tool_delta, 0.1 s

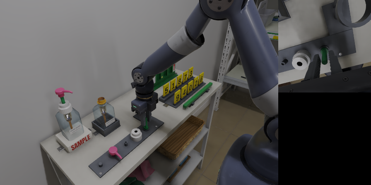R 5 526 605, 1 100 0, 68 -1 73, 22. Base. Camera 1400, -2 54 84, 100 4 0

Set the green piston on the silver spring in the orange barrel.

R500500500500500500487 B500500500
